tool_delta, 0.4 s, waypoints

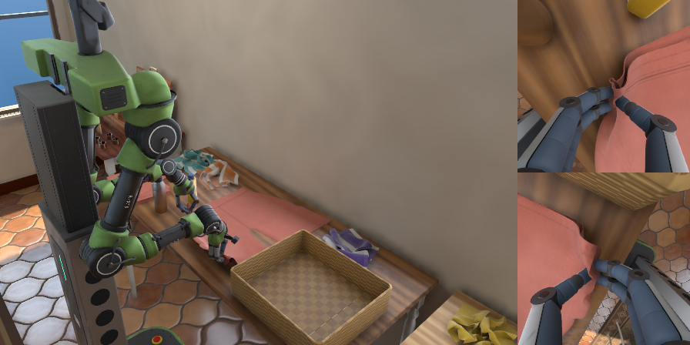R -137 1041 1230, 0 100 0, -36 0 -93, 0, tips 0 -21 143, 12 -4 143, -12 -5 143. L -314 1072 1595, 0 100 0, 98 0 22, 1, tips 0 23 144, 12 5 144, -12 5 144. Base. Camera 1920, 0 48 88, 100 -1 0

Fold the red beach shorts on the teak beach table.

R513474446500500500500t500517493i500489494m500488493 L505512473500500500499t500480493i500514493m500513492 B500500500
